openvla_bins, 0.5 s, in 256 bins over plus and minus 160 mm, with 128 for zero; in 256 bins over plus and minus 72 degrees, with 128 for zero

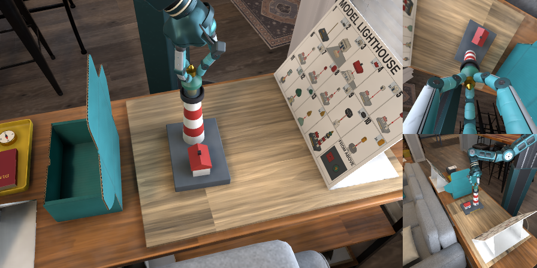R -21 -136 744, 1 60 80, -100 8 -5, 19, tips 0 -17 153, 15 9 153, -16 9 153. Base. Camera 792, -1 -60 -80

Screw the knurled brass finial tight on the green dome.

128 128 128 128 145 152 3 128 132 125 121 124 124 134 124 124 128 128 128
